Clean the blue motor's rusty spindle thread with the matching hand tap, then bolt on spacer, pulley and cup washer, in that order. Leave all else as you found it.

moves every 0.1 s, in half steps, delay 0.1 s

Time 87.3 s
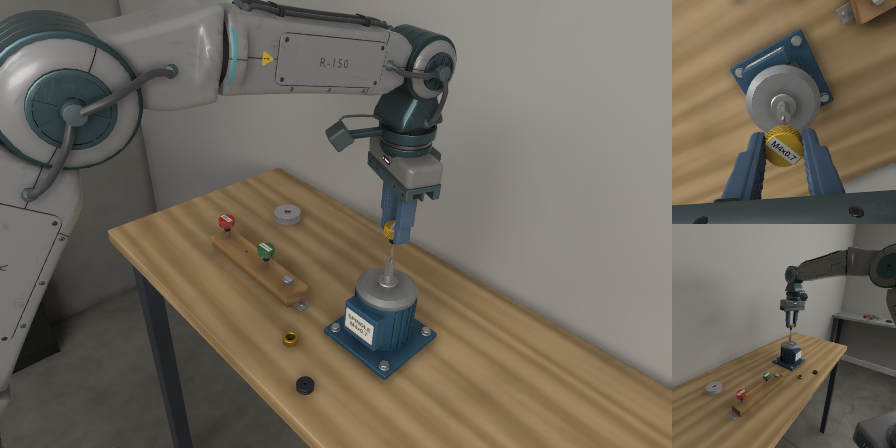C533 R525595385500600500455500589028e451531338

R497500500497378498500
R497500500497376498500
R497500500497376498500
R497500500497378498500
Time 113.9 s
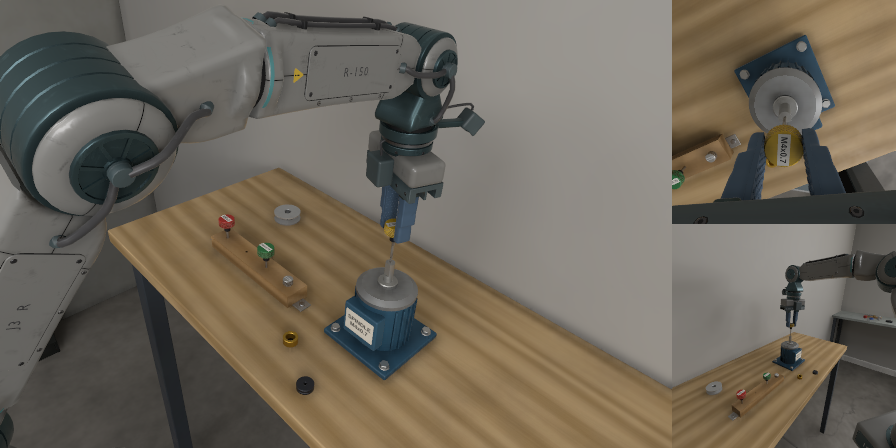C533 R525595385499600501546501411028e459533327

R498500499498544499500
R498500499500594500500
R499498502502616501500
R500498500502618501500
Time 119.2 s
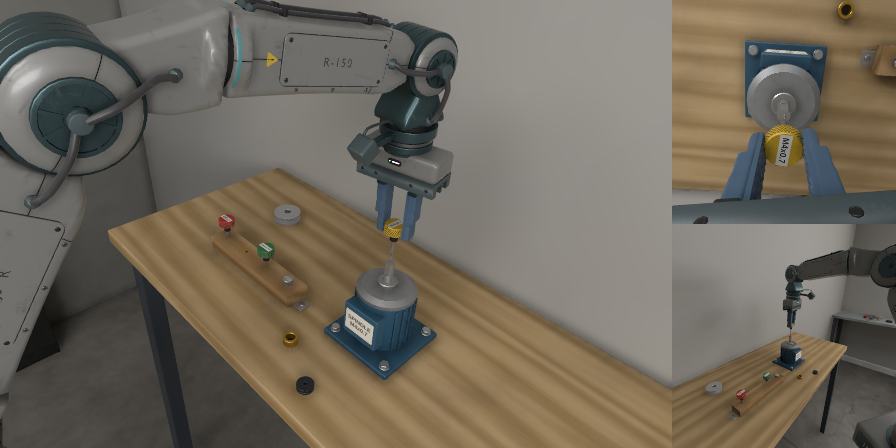C533 R525594386500600501414499552028e452532337

R497500498497380498500e512502481
R497500498495380496500
R497500498495378496500
R497500498498378496500
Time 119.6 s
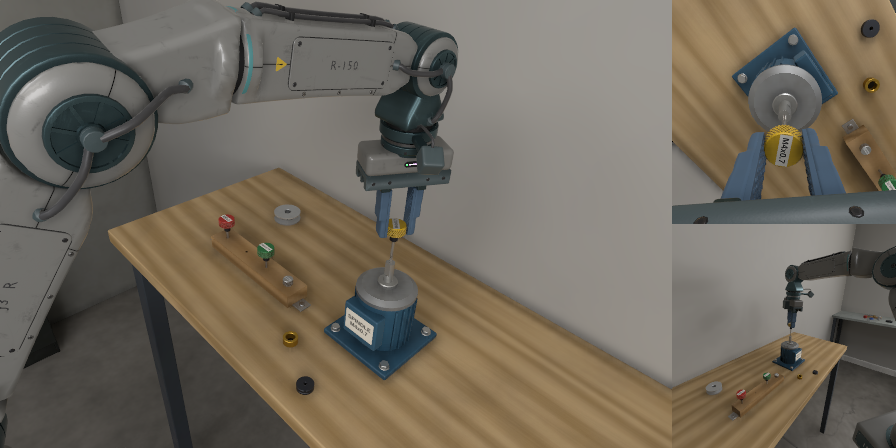C533 R525594386499600500406500467028e454532334

R497500498500380497500
R498498499498380496500
R498498499498380496500
R497498498498380499500
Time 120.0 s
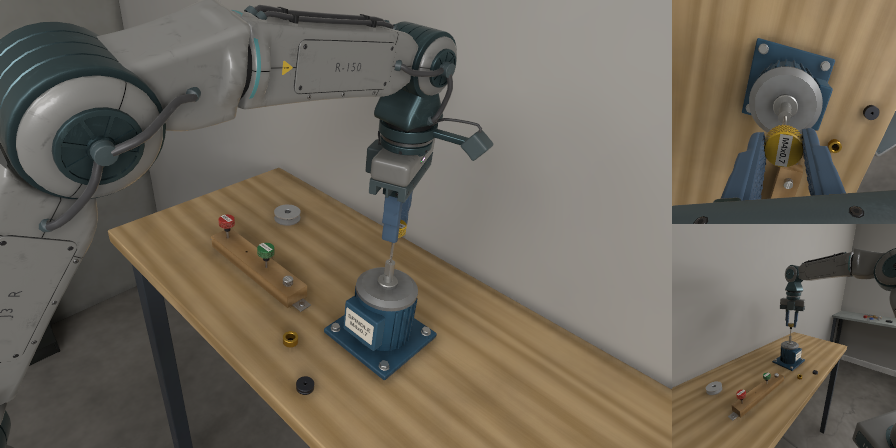C533 R525594385500600500466500406028e456533331

R497498498498380499500e516504479
R497498498498388499500
R498498499498428499500
R498498499498480499510
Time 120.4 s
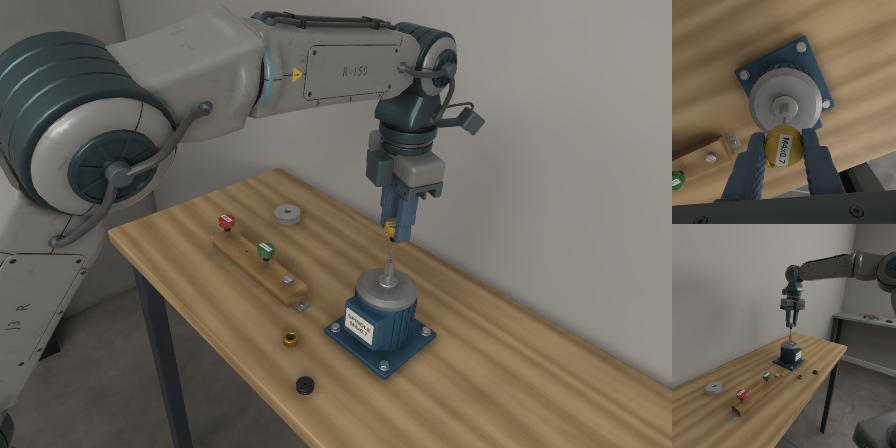C533 R525594385500600501546501411028e459533327

R498498499500544500500
R498500499500594500500
R498500499502616501500
R500500500502618501500
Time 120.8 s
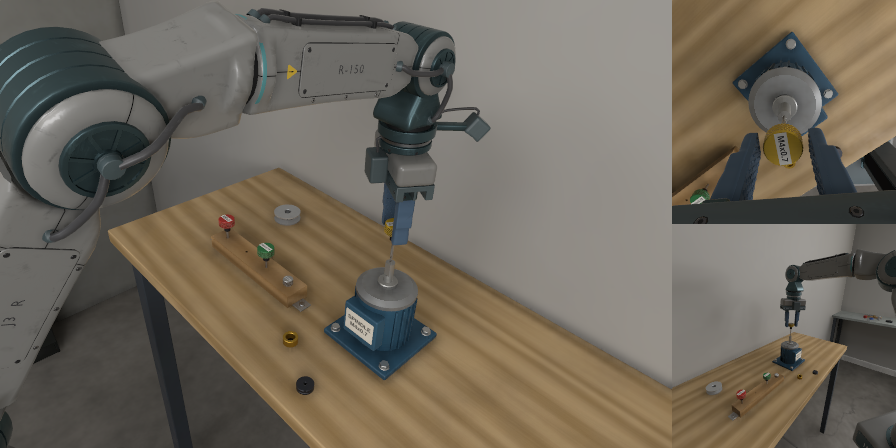C533 R525594385500600500507500400038e458533328

R500500500500620503500
R500500500500620503500
R500500500502618501500
R500498500502618501500e491496508
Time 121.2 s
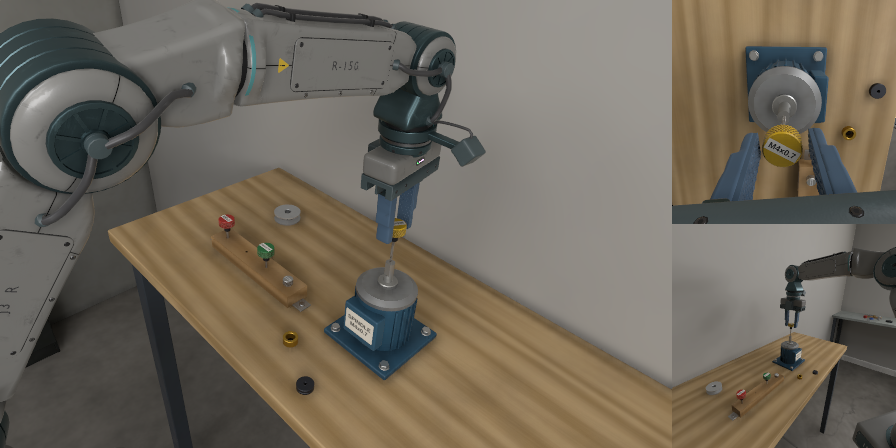C533 R525594385500600500427500431038e455532332

R500500500502620501500
R500500500502620501500
R499500502502620501500
R499500502502618501500
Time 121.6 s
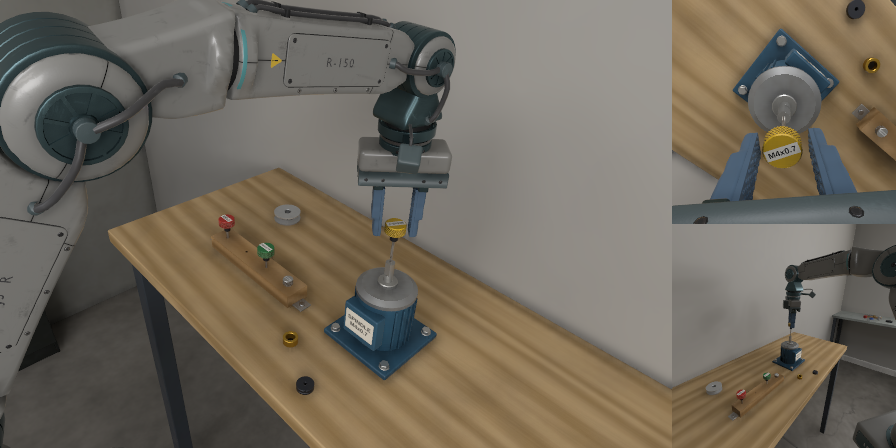C533 R525594385500600500401500513038e453531335

R501500498502618501500
R500500500503620500500
R500500500503620500500
R500500500503620502500e496502509
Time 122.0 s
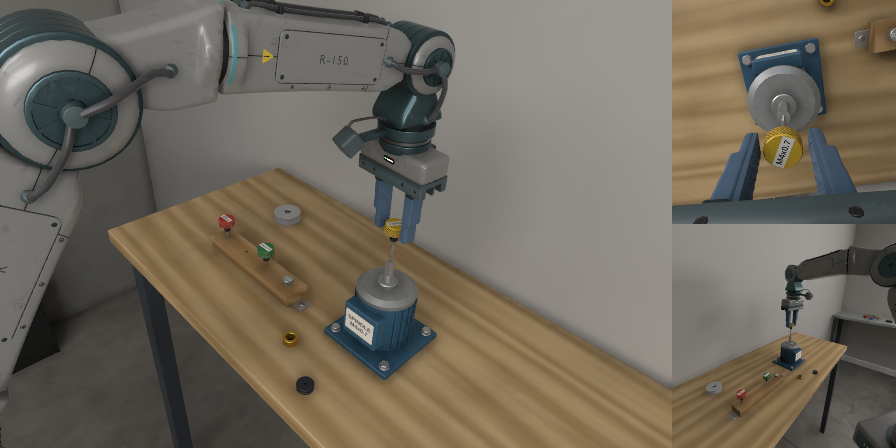C533 R525594385500600500447500585038e451531338

R500500500503618502500
R500500500502618501500
R499500502502620501500
R500500500502620501500
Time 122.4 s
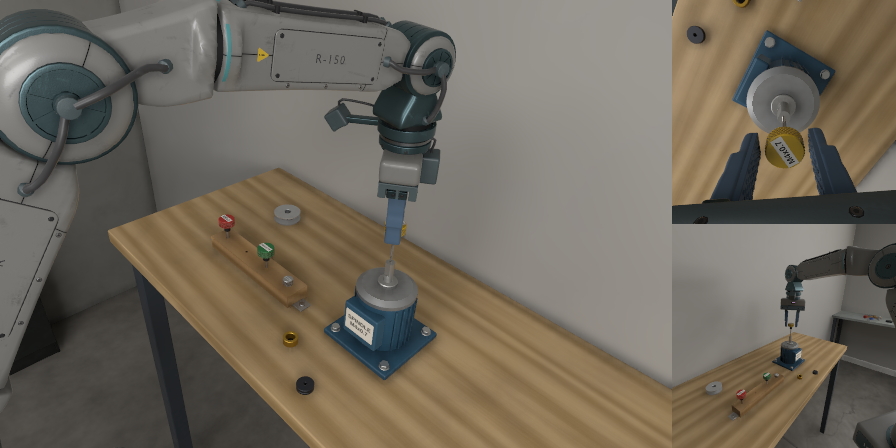C533 R525594386500600500532500595038e449531341

R501500498502618501500
R500500500503618500500
R499500502503620500500
R500498500502620501500e496502509
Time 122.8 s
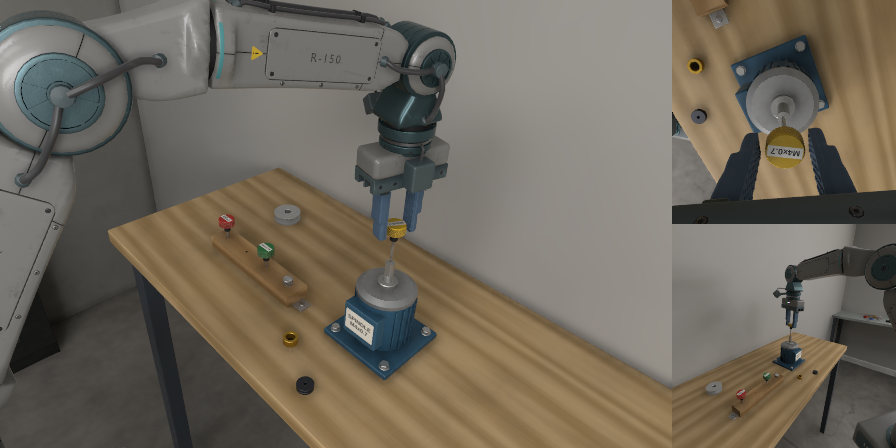C533 R525594386500600500593500536038e447532344

R500500500502618501500
R501500498502618501500
R499500502503620500500
R499500502503612500462
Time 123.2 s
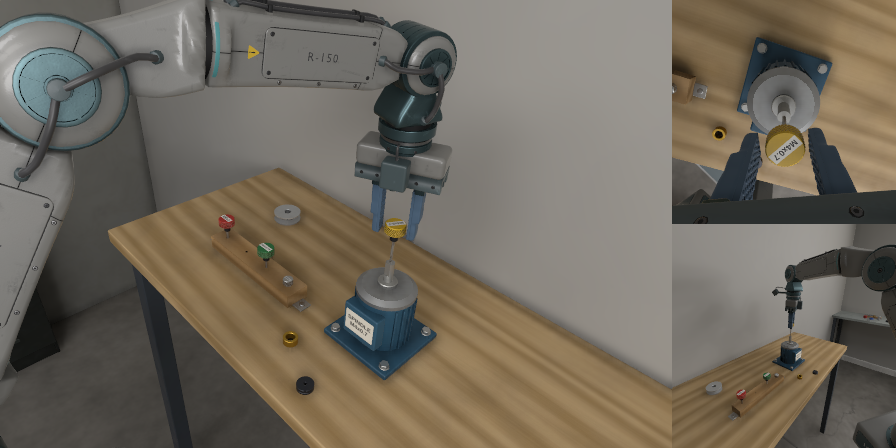C533 R525594386500600500587500451038e446532347

R500500500502570501500
R497500500500526500500
R497500500500504500500
hold
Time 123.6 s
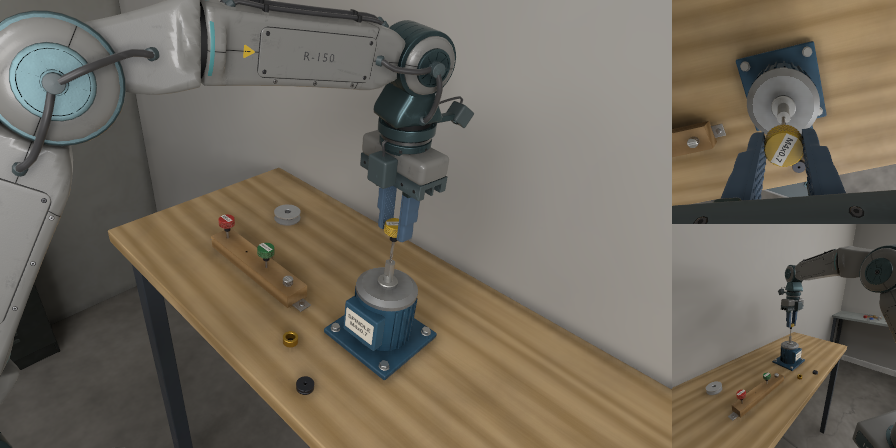C533 R525594385500600500558500419028e445533350

hold
R497500500500450500500
R497500500497400500500
R497500500497380500500
R497500500498380499500
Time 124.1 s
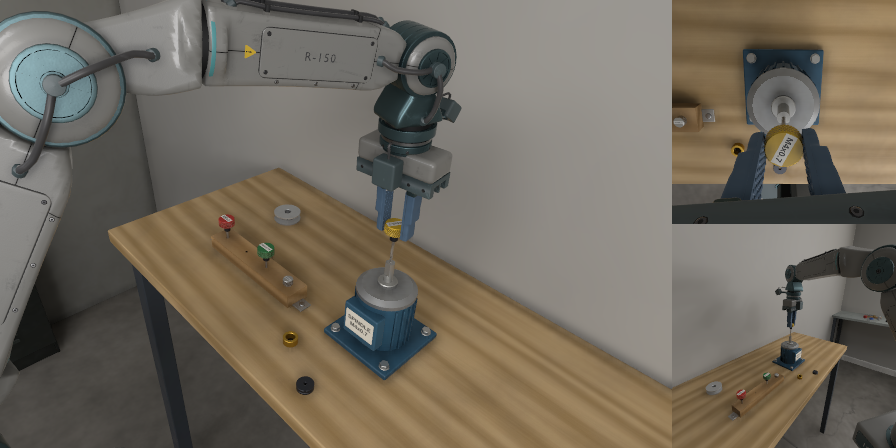C533 R525594385500600500582500443028e445532348

R497500500497378498500
R497500500497378498500
R497500500497378498500e511498478
R497500500498378499500
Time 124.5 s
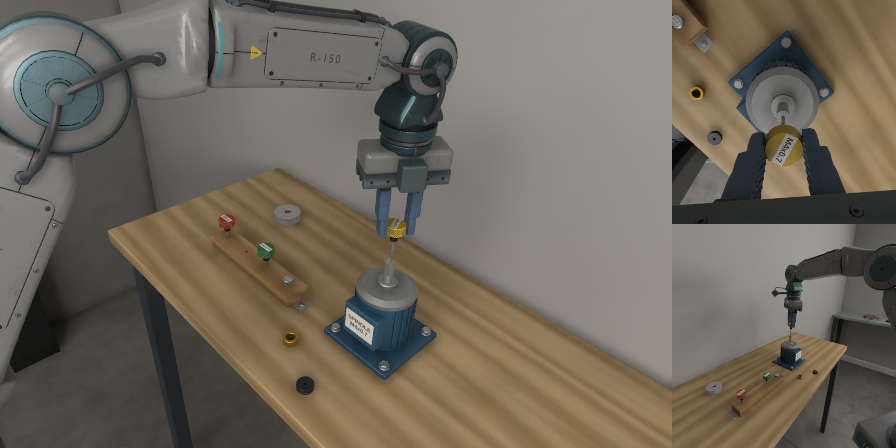C533 R525594385500600500596500527028e447532345

R497500500498378499500
R497500500498378499500
R497500500498378499500
R497500500498378499500
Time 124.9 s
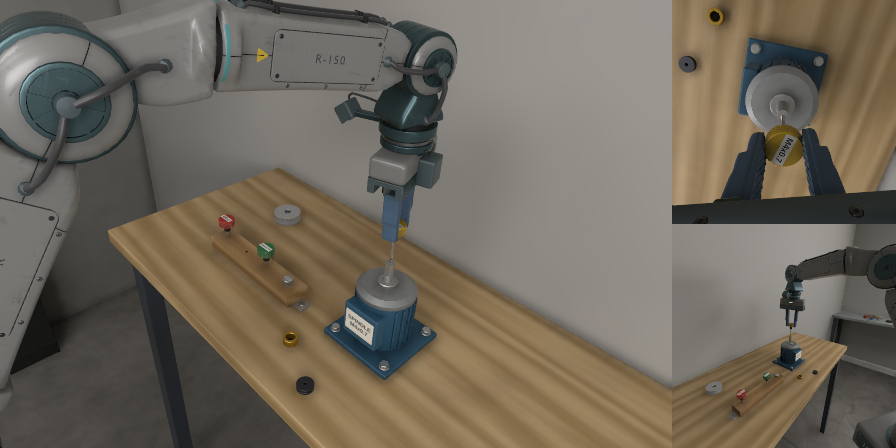C533 R525594385500600500540500592028e449532341

R497500500497378498500
R496500499496378499500
R496500499496378499500
R496500499496378499500
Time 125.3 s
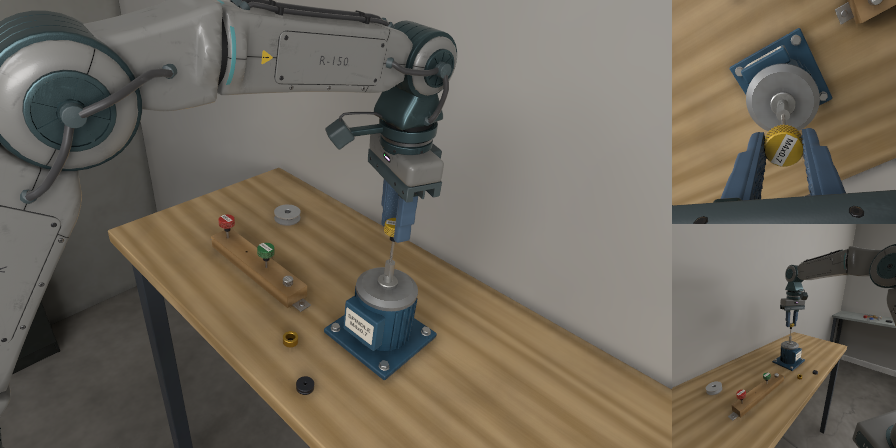C533 R525594386500600501455499589028e451532338

R496500499497378498500
R496500499497378498500e512500481
R497500498497378498500
R497500498497378498500
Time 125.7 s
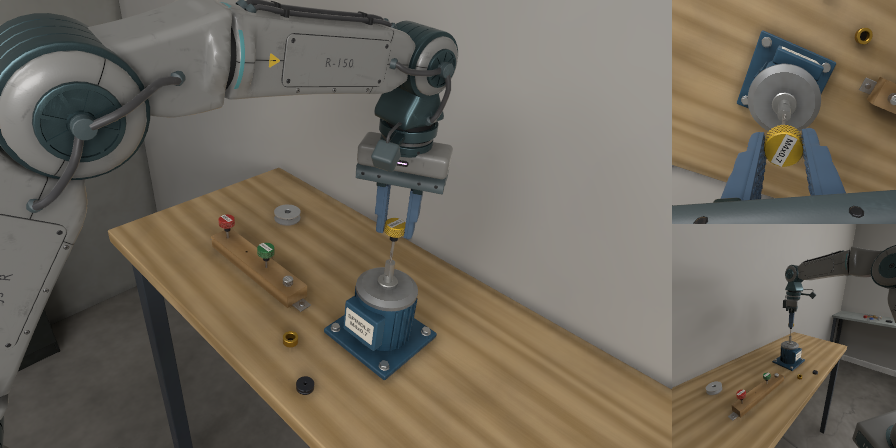C533 R525594386500600501402499521028e453532335

R497500498497378498500
R497500498498378496500
R498500499498378496500
R498500499498378496500
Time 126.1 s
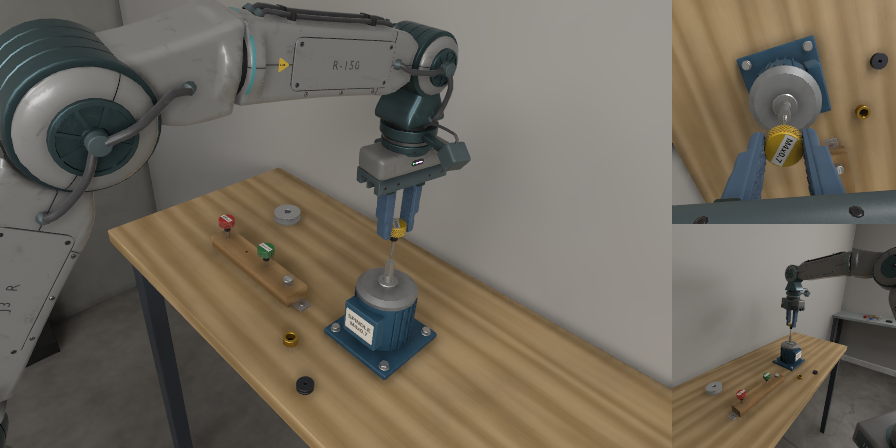C533 R525594386499600500422500438028e455532333

R498500499500378497500
R497500498498378499500e514502478
R497500498498378499500
R497500498498386499500
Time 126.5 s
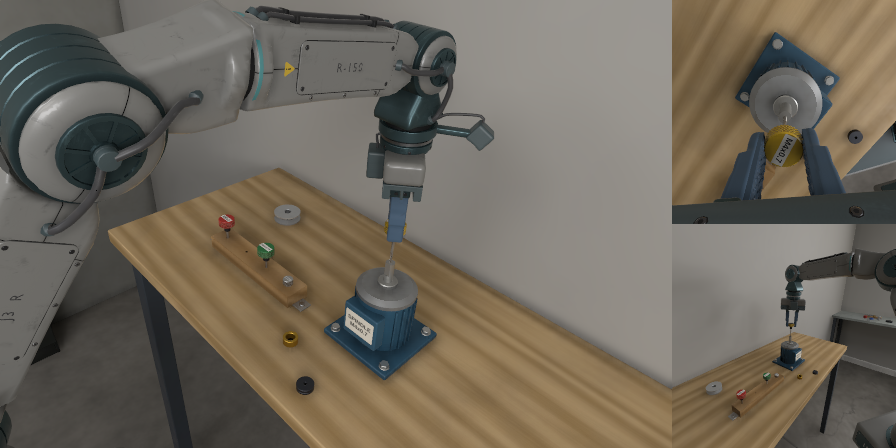C533 R525594385500600500498500400028e458533329

R497500498498428499500
R497500498498480499510
R498500499500542500500
R500498500500592500500
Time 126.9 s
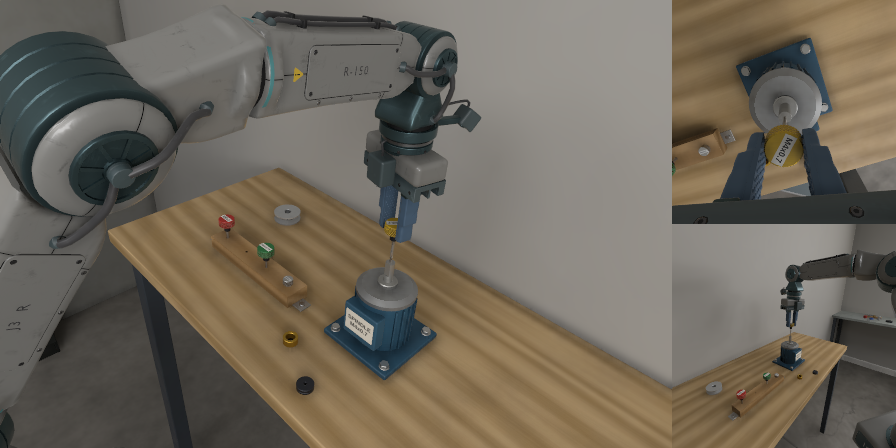C533 R525594385500600501548501412038e459533327

R500498500502614501500
R500498500502618501500
R500500500502620501500
R500500500502620501500
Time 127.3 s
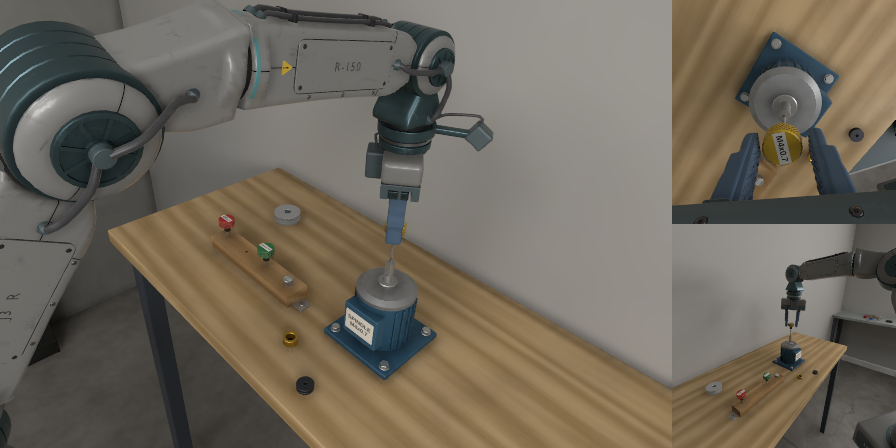C533 R525594385500600500474500403038e456532330

R500500500502618501500
R500498500503618502500e496500509
R500500500503620502500
R500500500502620501500
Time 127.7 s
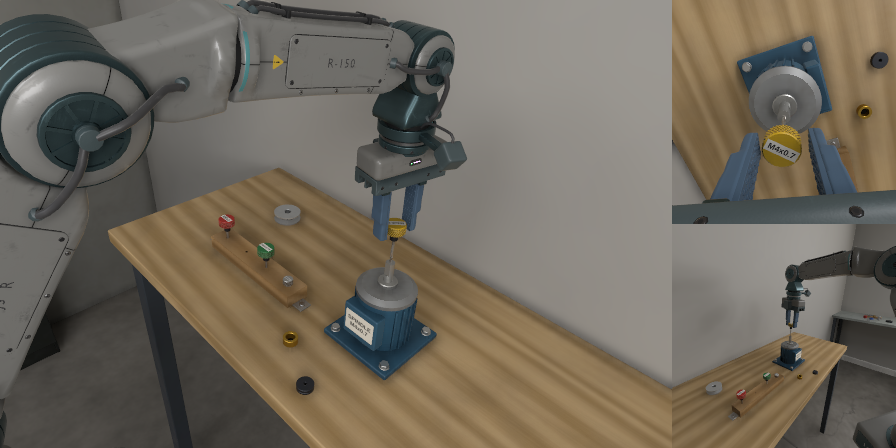C533 R525594385500600500409500458038e454532333

R499500502502620501500
R499500502503618502500
R501500498503618502500
R500500500502620501500
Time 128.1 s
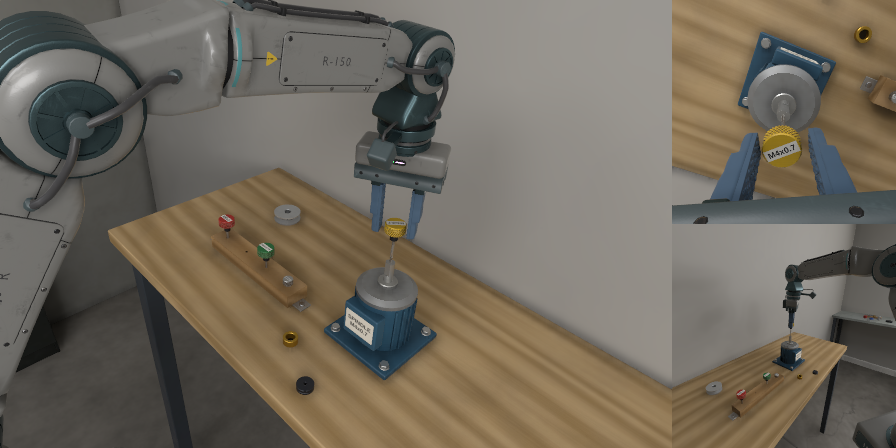C533 R525594385500600501410500544038e452531336

R499500502502620501500
R500500500502618501500
R501500498502618501500e496502509
R500500500503620502500
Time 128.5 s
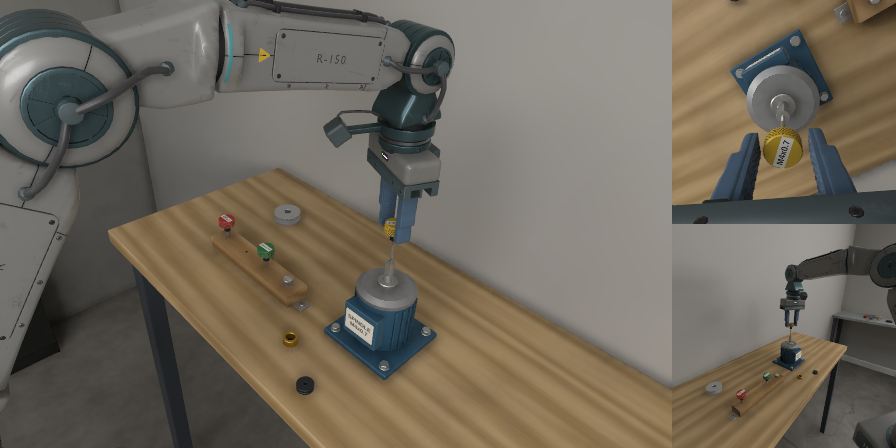C533 R525594385500600500477500597038e450531340

R500500500503620502500
R499500502502620501500
R499502502502618501500
R500500500502618501500
